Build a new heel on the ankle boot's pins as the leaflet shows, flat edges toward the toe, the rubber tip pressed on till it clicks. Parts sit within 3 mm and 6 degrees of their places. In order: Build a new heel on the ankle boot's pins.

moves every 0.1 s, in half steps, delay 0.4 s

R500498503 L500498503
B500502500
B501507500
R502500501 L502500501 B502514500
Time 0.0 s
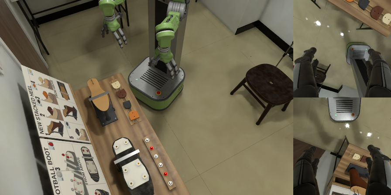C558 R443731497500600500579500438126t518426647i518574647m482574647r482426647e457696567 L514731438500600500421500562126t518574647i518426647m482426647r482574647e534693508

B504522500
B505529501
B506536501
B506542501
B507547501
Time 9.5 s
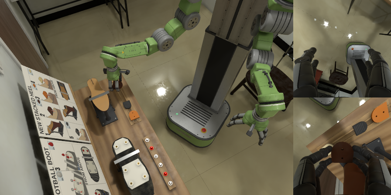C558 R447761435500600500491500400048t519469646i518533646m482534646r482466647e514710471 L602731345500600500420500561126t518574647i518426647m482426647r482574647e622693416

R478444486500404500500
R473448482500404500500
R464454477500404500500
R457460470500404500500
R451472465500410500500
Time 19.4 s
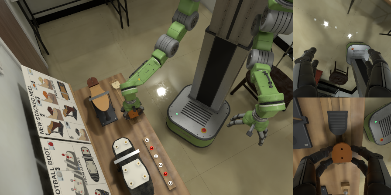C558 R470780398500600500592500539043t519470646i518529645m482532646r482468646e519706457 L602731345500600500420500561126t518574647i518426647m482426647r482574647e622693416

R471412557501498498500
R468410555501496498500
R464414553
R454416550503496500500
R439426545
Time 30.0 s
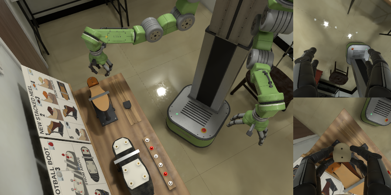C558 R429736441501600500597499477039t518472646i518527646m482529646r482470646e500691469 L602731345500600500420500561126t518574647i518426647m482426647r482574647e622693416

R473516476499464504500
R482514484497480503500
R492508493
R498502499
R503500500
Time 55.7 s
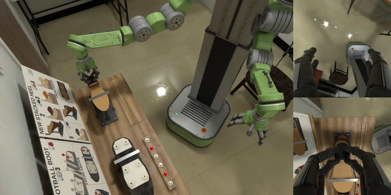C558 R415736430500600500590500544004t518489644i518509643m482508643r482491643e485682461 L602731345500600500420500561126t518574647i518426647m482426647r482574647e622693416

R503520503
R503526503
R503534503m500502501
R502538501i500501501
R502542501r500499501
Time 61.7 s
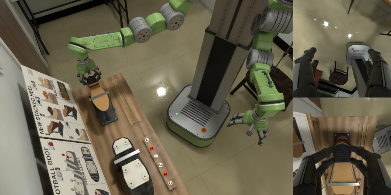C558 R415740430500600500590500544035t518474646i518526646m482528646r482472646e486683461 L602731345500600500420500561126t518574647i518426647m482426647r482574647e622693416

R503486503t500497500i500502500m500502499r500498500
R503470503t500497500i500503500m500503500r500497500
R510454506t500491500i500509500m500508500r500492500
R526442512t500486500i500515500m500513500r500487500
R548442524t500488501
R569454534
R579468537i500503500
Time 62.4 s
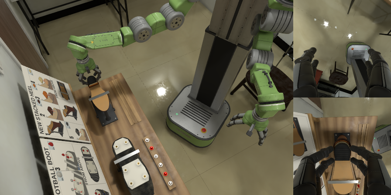C558 R415737430500600500590500544042t518471646i518529646m482531646r482469647e485682461 L602731345500600500420500561126t518574647i518426647m482426647r482574647e622693416

R573476535t500499500
R558482527
R541486520
R526492512
hold
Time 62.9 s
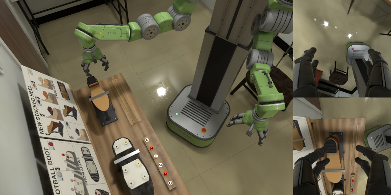C558 R427725436499600499590501544070t518457647i518543646m482543646r482457647e496683466 L602731346500600500420500561126t518574647i518426647m482426647r482574647e622693416

hold
hold
hold
hold
hold
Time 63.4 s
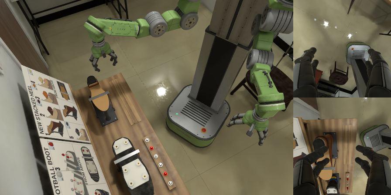C558 R437722440499600500590501544071t518456647i518543646m482544646r482456647e504683470 L602731345500600500420500561126t518574647i518426647m482426647r482574647e622693416

hold
hold
hold
hold
hold
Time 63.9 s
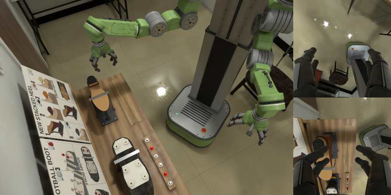C558 R437722440500600500590500544071t518456647i518543646m482544646r482456647e504682470 L602731345500600500420500561126t518574647i518426647m482426647r482574647e622693416

hold
hold
hold
hold
hold
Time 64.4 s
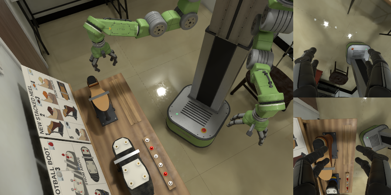C558 R436722440500600500590500544071t518456647i518543646m482544646r482456647e504682469 L602731345500600500420500561126t518574647i518426647m482426647r482574647e622693416

done
